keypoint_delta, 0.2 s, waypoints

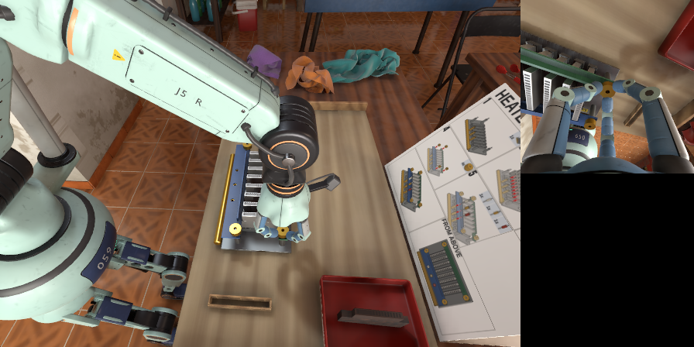R 29 473 244, 0 100 -1, -20 0 -98, 19, tips 0 -17 147, 17 8 147, -14 9 146. Base. Camera 566, -3 77 64, 100 3 0

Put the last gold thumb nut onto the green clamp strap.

R500500499508500482493500521t500510496i489493495m508491495 B500500500
